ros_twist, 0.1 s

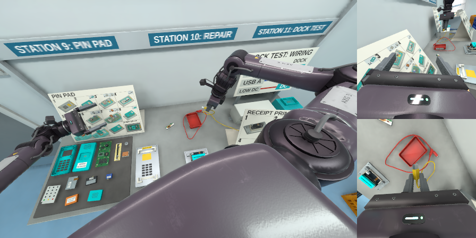R 398 -403 168, 13 8 -99, 58 -82 1, 15. L 621 124 212, 9 -99 -7, -96 -7 -28, 110. Base. Camera 117 -36 691, 48 -29 -83, -51 -86 0

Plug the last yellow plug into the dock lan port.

right_twist: {linear: {x: 0.000, y: 0.000, z: 0.000}, angular: {x: 0.00, y: 0.00, z: 0.00}}
right_gripper: {position: 0.000}
left_twist: {linear: {x: 0.000, y: 0.000, z: 0.000}, angular: {x: 0.00, y: 0.00, z: 0.00}}
left_gripper: {position: 0.110}
cmd_vel: {linear: {x: -0.103, y: -0.262}, angular: {z: 0.00}}
